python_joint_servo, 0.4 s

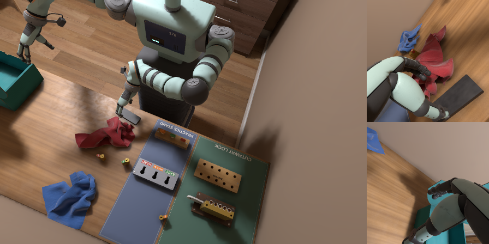R joints 76 105 -41 125 -126 99 -148, 440 -355 303, 0 0 -100, 95 -30 0, 81, tips 13 -10 103, 18 89 104, 3 90 105. L joints 105 25 -95 117 82 -97 145, 403 -57 79, -1 0 -100, -99 12 1, 64, tips 13 -1 104, 20 -77 105, 6 -77 105. Torso joints 220. Base. Camera 821 271 975, -46 -6 -89, -37 92 12
right.servo_j([1.321, 1.828, -0.713, 2.178, -2.191, 1.734, -2.585])
right.gripper.move(0.081)
right.move_thumb(0.013, -0.010, 0.103)
right.move_index(0.018, 0.089, 0.104)
right.move_middle(0.003, 0.090, 0.105)
left.servo_j([1.840, 0.444, -1.654, 2.037, 1.432, -1.697, 2.528])
left.gripper.move(0.064)
left.move_thumb(0.013, -0.001, 0.104)
left.move_index(0.020, -0.077, 0.105)
left.move_middle(0.006, -0.077, 0.105)
torso.move(0.220)
base.move(0.000, 0.000, 0.000)

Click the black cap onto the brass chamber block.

right.servo_j([1.320, 1.829, -0.713, 2.178, -2.189, 1.732, -2.584])
left.servo_j([1.795, 0.415, -1.683, 2.015, 1.369, -1.688, 2.543])
